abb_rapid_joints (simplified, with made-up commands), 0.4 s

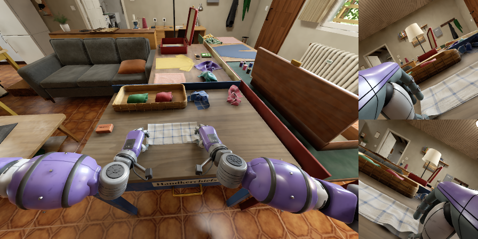R joints 55 51 -65 128 -25 -63 87, 496 -118 829, 54 14 -83, 84 0 55, 27, tips 15 26 124, 21 68 125, 4 68 125, -12 68 122. L joints 100 50 -116 128 -22 -76 116, 496 110 830, 54 -14 -83, -84 0 -54, 26, tips 15 -26 124, 21 -67 125, 4 -68 125, -12 -68 122. Torso joints 383. Base. Head -5 45. Camera 182 -7 1264, 70 -6 -71, -9 -100 0
T_ROB_R: MoveAbsJ [55.1,51.3,-64.6,128.4,-24.6,-62.9,86.9], v10, fine, tool0;
T_ROB_R: g_MoveTo 26.5;
T_ROB_R: Set_thumb [15.0,26.2,124.3];
T_ROB_R: Set_index [20.6,67.6,125.1];
T_ROB_R: Set_middle [3.7,67.7,125.1];
T_ROB_R: Set_ring [-12.3,67.9,121.8];
T_ROB_L: MoveAbsJ [99.7,49.6,-115.7,128.2,-22.3,-76.1,115.7], v10, fine, tool0;
T_ROB_L: g_MoveTo 26.3;
T_ROB_L: Set_thumb [15.0,-25.9,124.3];
T_ROB_L: Set_index [21.0,-66.8,125.4];
T_ROB_L: Set_middle [3.8,-67.6,125.0];
T_ROB_L: Set_ring [-12.5,-68.0,121.5];
Set_torso [382.8];
Set_base [0.0,0.0,0.0];
Set_head [-5.0,45.0];

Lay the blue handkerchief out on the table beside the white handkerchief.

T_ROB_R: MoveAbsJ [53.9,54.1,-63.9,132.3,-23.4,-64.3,86.7], v50, fine, tool0;
T_ROB_R: g_MoveTo 26.9;
T_ROB_R: Set_thumb [15.1,25.1,124.4];
T_ROB_R: Set_index [20.6,68.2,125.0];
T_ROB_R: Set_middle [3.6,67.7,125.1];
T_ROB_R: Set_ring [-12.3,68.0,121.8];
T_ROB_L: MoveAbsJ [99.9,52.5,-115.8,132.1,-21.9,-76.6,114.2], v50, fine, tool0;
T_ROB_L: g_MoveTo 26.9;
T_ROB_L: Set_thumb [14.9,-26.0,124.4];
T_ROB_L: Set_index [21.0,-66.9,126.0];
T_ROB_L: Set_middle [4.4,-67.5,125.3];
T_ROB_L: Set_ring [-12.5,-68.1,121.5];
Set_base [0.3,0.0,0.0];
Set_head [-5.0,45.2];
